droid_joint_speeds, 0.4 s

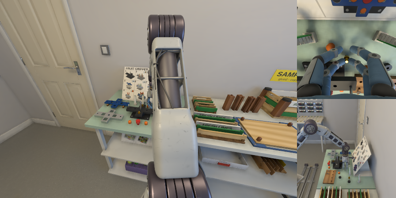R joints 50 37 96 0 47 102, 688 -453 29, 0 0 -100, -88 -47 0, 16, tips 18 -16 147, 18 16 146, -18 11 146, -18 -10 146. Torso joints 315. Base. Head -52 31. Camera 295 119 511, 52 -68 -51, -79 -61 0

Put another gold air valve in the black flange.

[0.00, -0.07, -0.02, 0.00, 0.09, 0.00, 0.87, 0.000, 0.000, 0.000, 0.000, 0.000, 0.000, 0.000, 0.000, 0.000, 0.000, 0.000, 0.000, 0.000, 0.000, 0.000, 0.000, 0.00, 0.00]
